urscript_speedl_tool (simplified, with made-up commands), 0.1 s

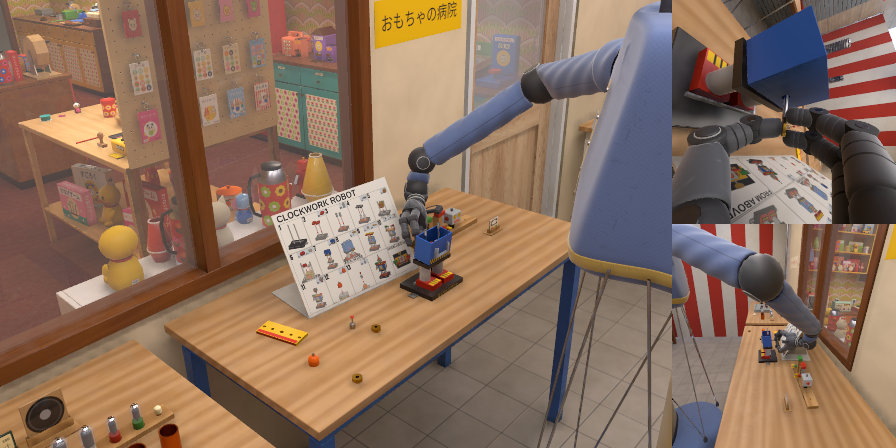R 189 885 1725, -12 29 -95, -35 -91 -23, 0, tips 0 -12 158, 15 11 160, -15 9 159. Base. Camera 1000, -2 42 91, 100 5 0

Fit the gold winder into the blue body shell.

speedl(in_tool([0.015, -0.001, 0.012, -0.37, 0.08, -0.16]), a=5)
rq_move(255)
set_thumb([0.000, 0.000, 0.000])
set_index([0.000, 0.000, 0.000])
set_middle([0.000, 0.000, 0.000])
set_base([0.000, 0.000, 0.00])
